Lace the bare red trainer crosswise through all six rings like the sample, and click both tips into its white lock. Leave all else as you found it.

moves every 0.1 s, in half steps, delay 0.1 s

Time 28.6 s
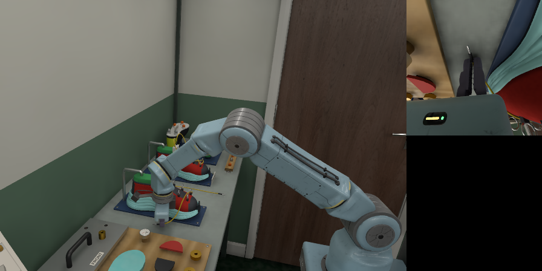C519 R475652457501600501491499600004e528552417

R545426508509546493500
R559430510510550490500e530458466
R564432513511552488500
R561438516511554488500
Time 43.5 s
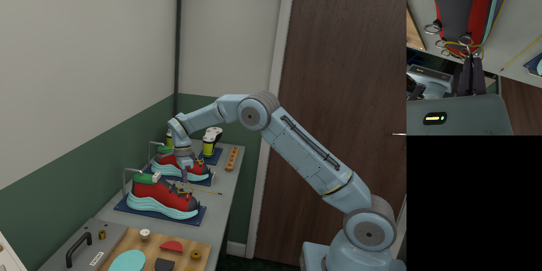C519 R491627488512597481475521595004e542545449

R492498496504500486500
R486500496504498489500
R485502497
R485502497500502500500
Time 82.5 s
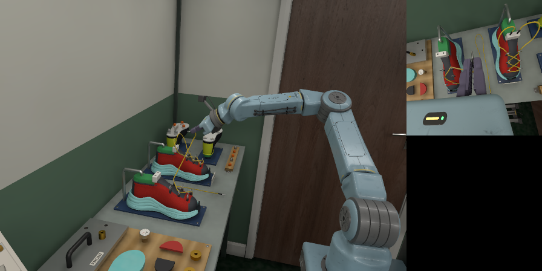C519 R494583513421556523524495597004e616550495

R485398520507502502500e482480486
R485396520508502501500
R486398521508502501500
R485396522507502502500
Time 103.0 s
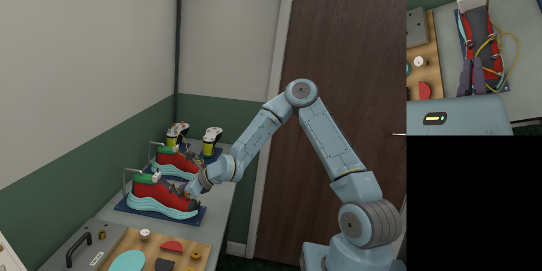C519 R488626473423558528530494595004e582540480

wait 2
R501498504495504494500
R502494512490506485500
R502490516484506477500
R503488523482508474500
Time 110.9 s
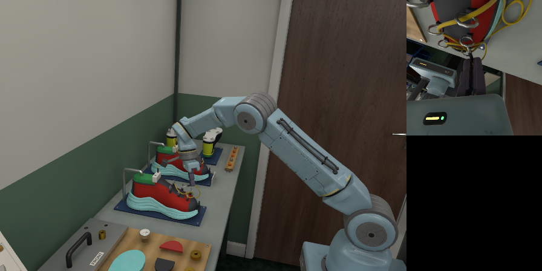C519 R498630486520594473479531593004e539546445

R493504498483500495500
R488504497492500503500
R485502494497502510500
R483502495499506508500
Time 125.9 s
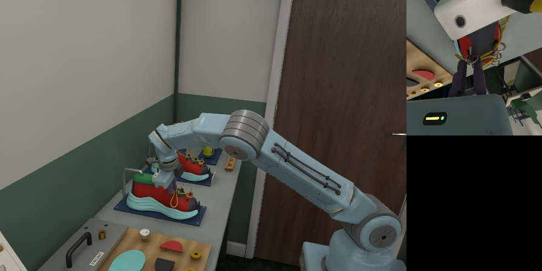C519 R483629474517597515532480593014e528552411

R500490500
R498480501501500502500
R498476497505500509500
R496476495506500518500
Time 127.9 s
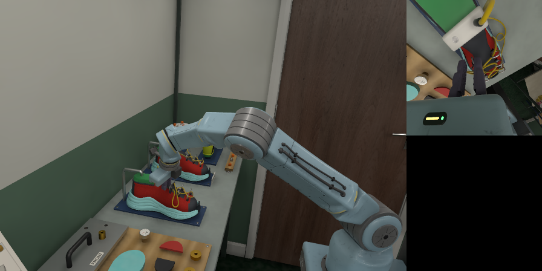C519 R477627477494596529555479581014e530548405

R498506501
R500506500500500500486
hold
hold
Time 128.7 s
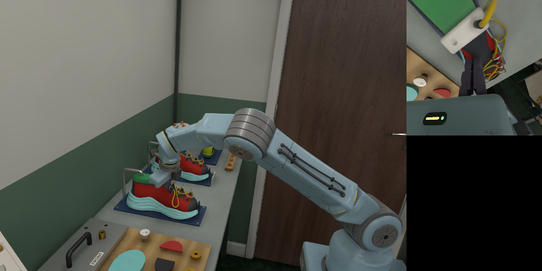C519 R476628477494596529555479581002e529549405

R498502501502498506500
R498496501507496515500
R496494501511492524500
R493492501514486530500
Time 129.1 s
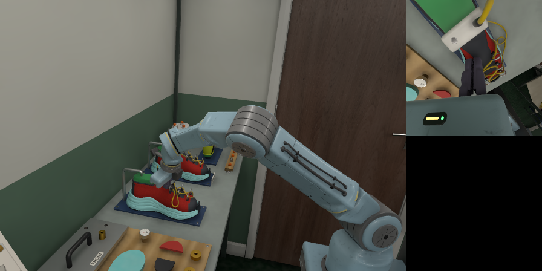C519 R476628477486594532555481581002e531547404

R493492501511482530500
R492492503507482528500
R492492503506484523500
R491490502506488521500
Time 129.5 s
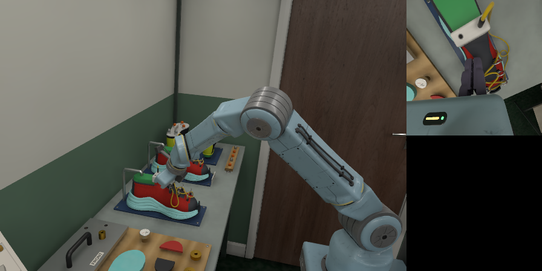C519 R474626478462586535548486587002e538537409

R490490500505490516500
R491488502504490515500
R493488501504490515500
R497486502503492513500
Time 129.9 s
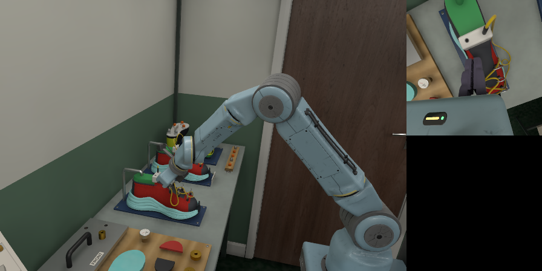C519 R472624477449579535543488590002e546530421

R496484501503492513500
R496488498
R499494498499498506500
hold
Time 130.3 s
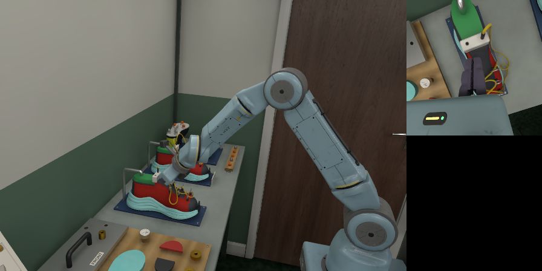C519 R472621478442574534540489591002e555526435

hold
hold
R503494508494496502500
R509486518488494504500
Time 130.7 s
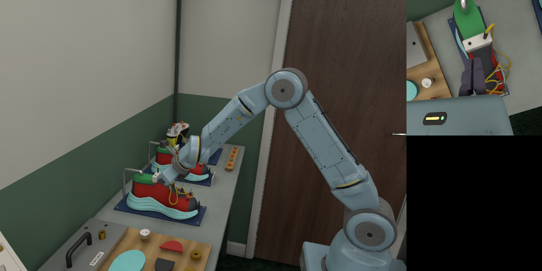C519 R472621477441574533539491592002e556526437

R518482542486494501500
R520484561486494496500
R524496575490496490500
R526508581493500488500
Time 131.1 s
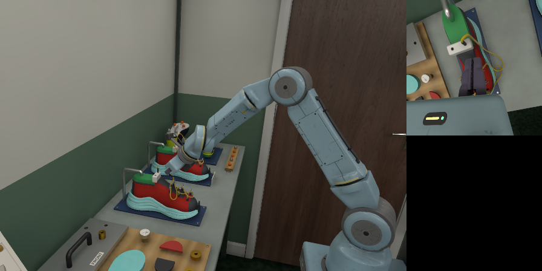C519 R476618488441577523535500594002e560526444

R522528579e492528542
R521546578499500496500e501536566
R524558575499496496500
R525562567498490494500
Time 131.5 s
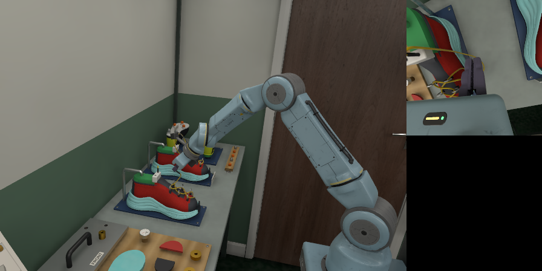C519 R481625505445581521535500594002e559531452

R530568560497482490500
R532570554497476487500
R532572546496474485500
R527568540497476487500
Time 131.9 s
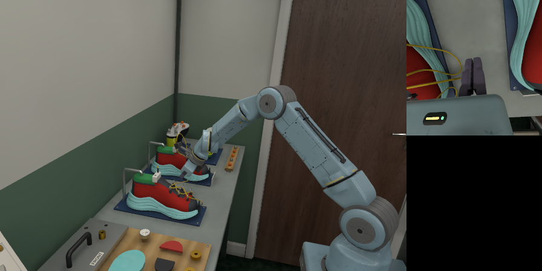C519 R487640518450586511521500598002e559542467

R508558527498486491500
R489546512500494497500
R477526503
R477510503500500500510
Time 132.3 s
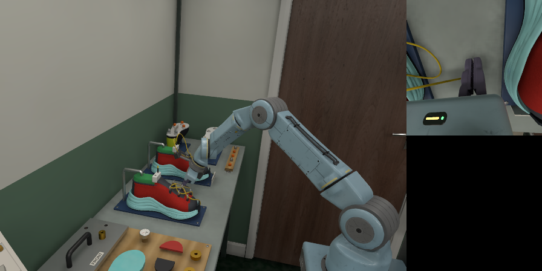C519 R487651522453588505511500599002e556553474

R484502502500500500508
hold
hold
R500498500
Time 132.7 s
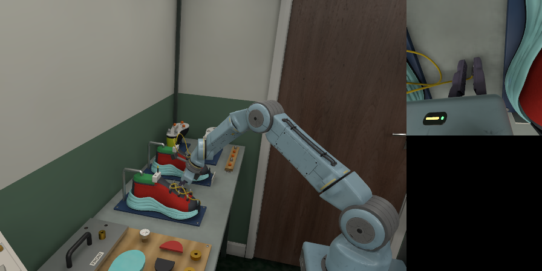C519 R485652523453588505511500599014e554556474

R501488502500502500500
R506478501501504504500
R514480499504510515500
R525490496506516523500
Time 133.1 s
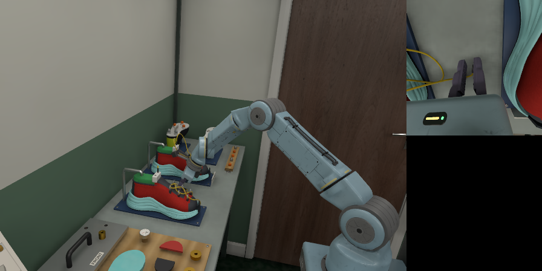C519 R485649523451587507514500599014e555554474

R526494495504516525500
R523498494503512520500
R521500494504512518500
R521498494504512518500
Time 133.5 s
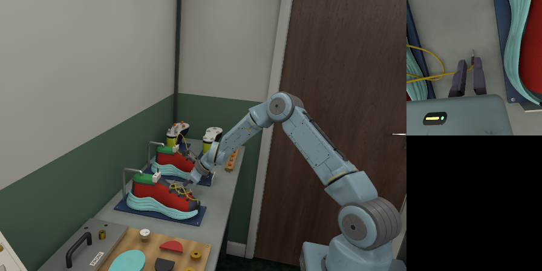C519 R491648522439577516525499597014e571551484

R519494495505512519500
R512494498504508515500
hold
hold
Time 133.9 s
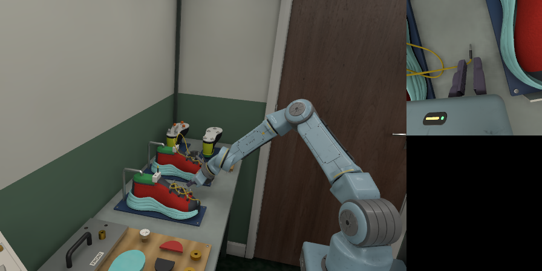C519 R494647521432569523532500595014e591560497

R499500498
hold
R494506499501504502500
R486514501502512506500
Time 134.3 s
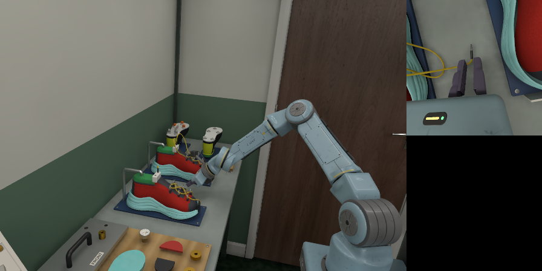C519 R494647521432569524532500595014e592560498

R480520503503516508500
R478524502503516508500
R483522501502512506500
R491518502
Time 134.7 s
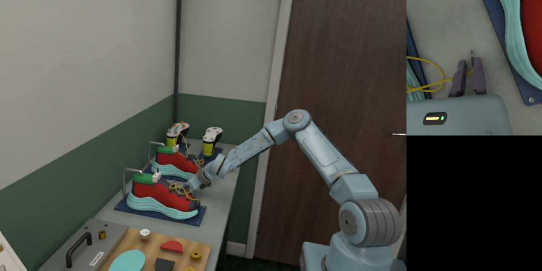C519 R490651521431565532542500591014e592570502

R497512500
R498506501501500502486
hold
R498506501
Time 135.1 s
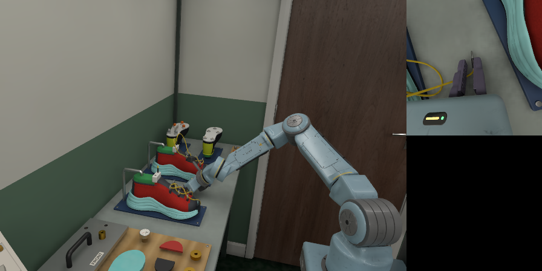C519 R489653521431564533544500590012e593575504

hold
hold
hold
hold
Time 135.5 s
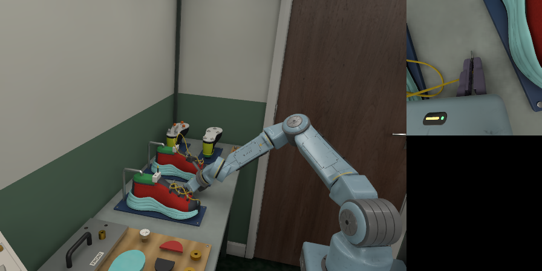C519 R489653521431564534544500590004e593575504

hold
hold
hold
R502494503
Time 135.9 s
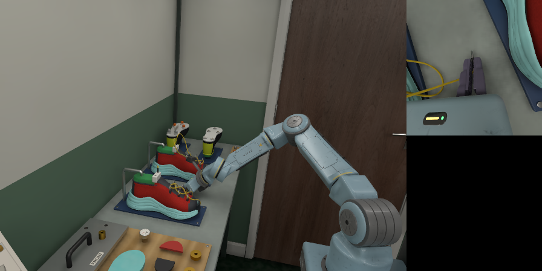C519 R489653521431564534544500590004e593575504

R501476502
R498446497500496500500
R498422491501492502500
R497406487500486503500
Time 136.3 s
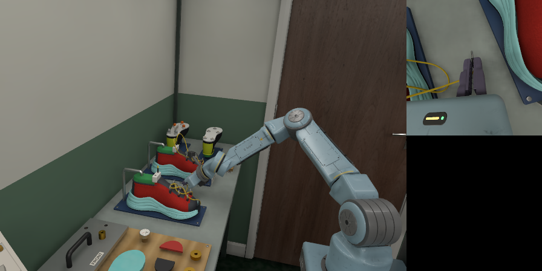C519 R489645521430564533542500591004e593569502

R496398482501482504500
R494394479502480506500
R494396477504480505500
R491396469508480504500
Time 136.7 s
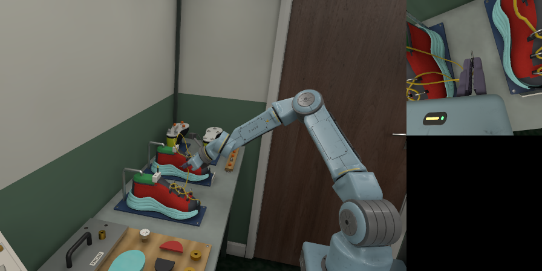C519 R488623517424561524530500595004e595550493

R486400457510482503500
R485408448511482501500
R481412441516482500500
R481420434518482501500
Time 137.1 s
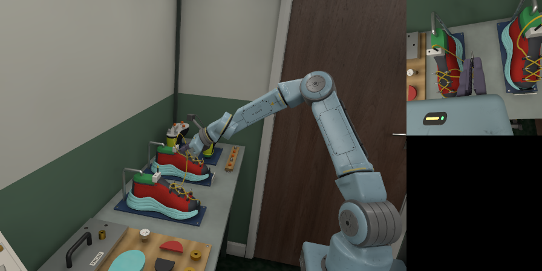C519 R485602507420558517516492598004e594533478

R480422429520482499500
R480424429520484499500
R478422428518484501500
R480424429518484501500
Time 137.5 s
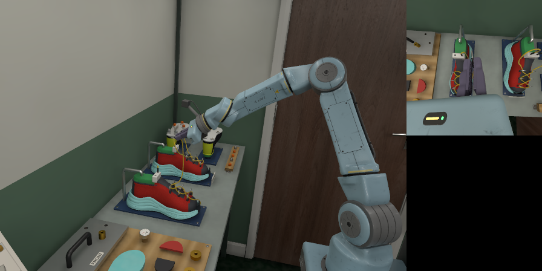C519 R481584492418555516503478597004e592521462

R478422428520484499500
R477420426520484499500
R478422428520484499500
R480422429520482499500
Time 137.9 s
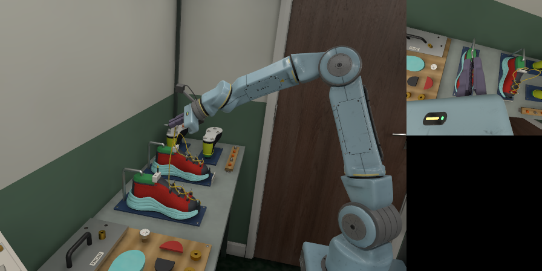C519 R476567476416553513491464593004e591512444

R480422429520482499500
R481422428520484499500
R480422427520484499500
R478422428520484499500
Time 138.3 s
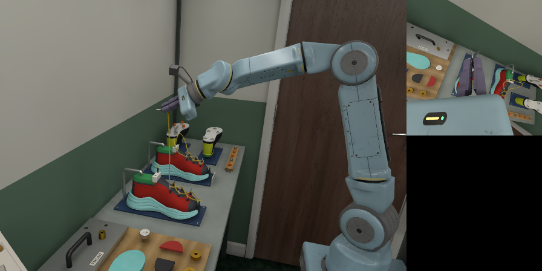C519 R472550460415552510480450584004e591508429

R477422429520484502500
R480426429518484501500
R482430435520484499500
R485452448522482498500
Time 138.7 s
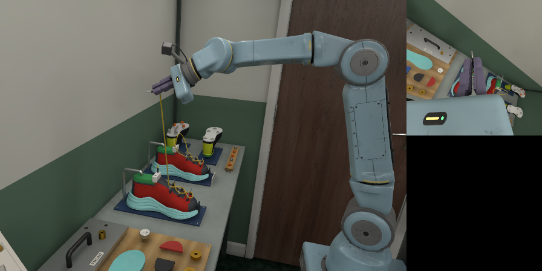C519 R468534445414551507470438573004e591506421

R486482470525482496500
R490526497535476493500
R494564518544470488500
R496584531550466486500e486510537
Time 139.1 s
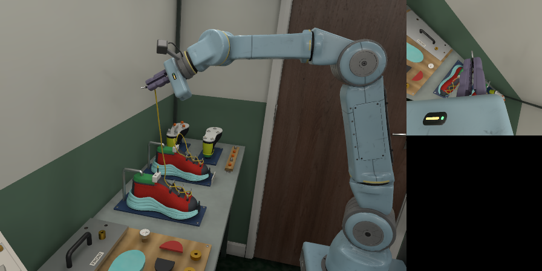C519 R465534440415553505457425550004e589507420

R495586532553464486500
R496586534554464485500
R496588531554464485500
R496590531554464485500
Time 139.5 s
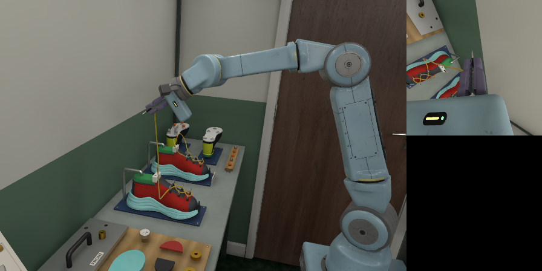C519 R464553447420560505441420504004e585509428

R496588531554466485500
R496588531554466485500
R499590531554464485500
R499588534554462485500
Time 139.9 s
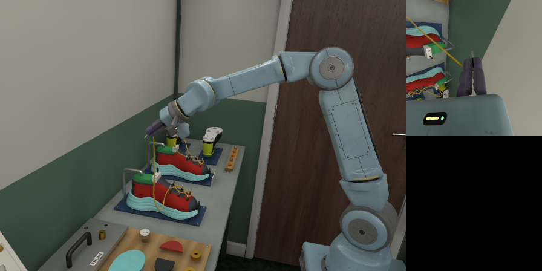C519 R463572454425565510438435457004e579513434

R499584537552462485500
R502582544549462481500
R504576553546460481500
R506570559544458478500
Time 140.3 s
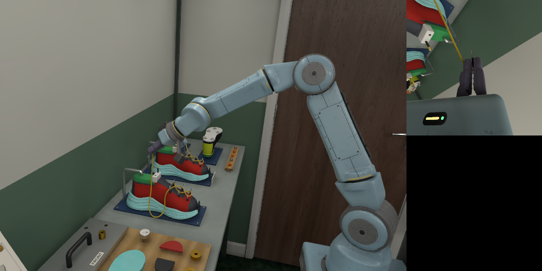C519 R464590463429569514451466420004e572518440

R508564562537460476500
R508558558531464478500
R507552551525472483500
R506540533514484492500
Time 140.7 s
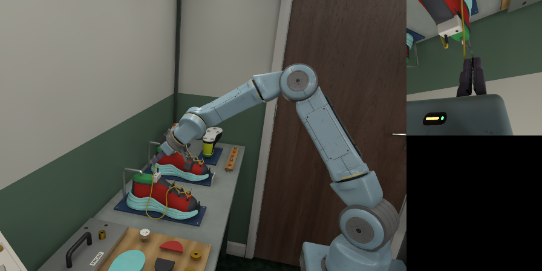C519 R465604476437576514474496404004e569526453

R505528516
R502516506
hold
R500500500
